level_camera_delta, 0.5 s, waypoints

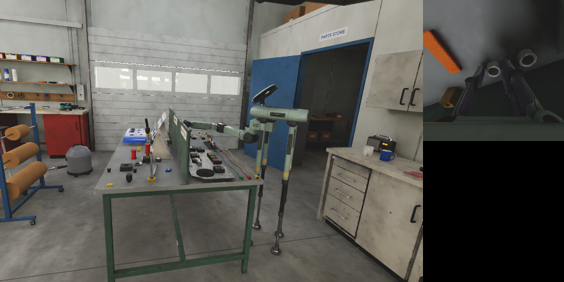R -285 602 2219, -25 97 6, -25 0 -97, 37. Base. Camera 629, 1 23 97, 100 -6 0

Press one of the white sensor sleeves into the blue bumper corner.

R500499500500500500482 B500500500
